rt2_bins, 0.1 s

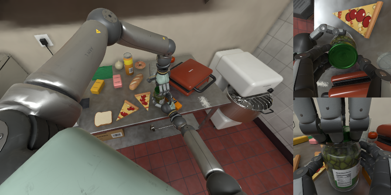R 637 233 861, 56 83 -3, 83 -56 0, 76, tips 0 -48 145, 23 45 147, 0 46 146, -23 46 146. L 641 236 923, 0 0 -100, 62 79 0, 64, tips 0 42 145, 23 -32 146, 0 -39 146, -23 -30 146. Camera 124 40 1522, 54 31 -78, 50 -87 0

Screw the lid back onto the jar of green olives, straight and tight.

0 128 128 128 128 128 128 132 128 128 128 128 128 128 128 128 128 128 128 128 128 128 127 127 130 95 156 128 128 128 128 128 128 128 128 128 128 128 128
